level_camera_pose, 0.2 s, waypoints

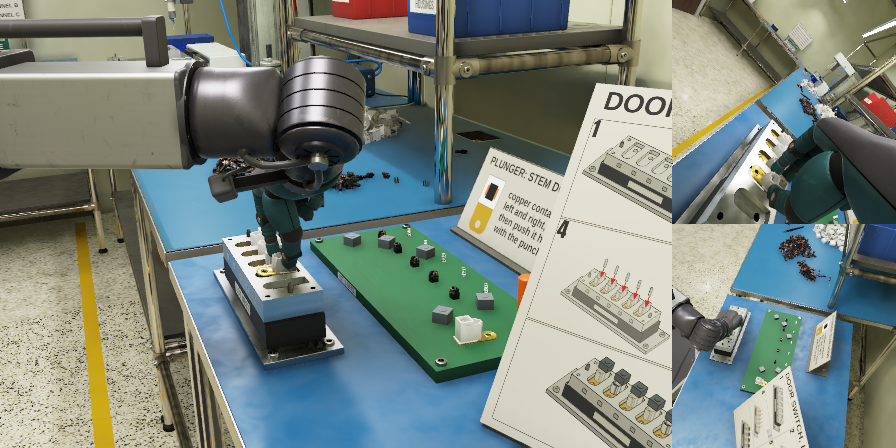R -64 284 717, 3 97 24, -37 -21 90, 10, tips 16 35 121, 24 60 122, 7 59 123, -8 29 66, -17 31 58. Base. Camera 368, -1 34 94, 100 4 0
R484571429503597524463479590010t500500500i500500500m500500500r500500500l500500500 B500500500

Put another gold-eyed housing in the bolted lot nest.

R484571429504597523463480591000t500507498i499497499m500495498r500500498l501500501
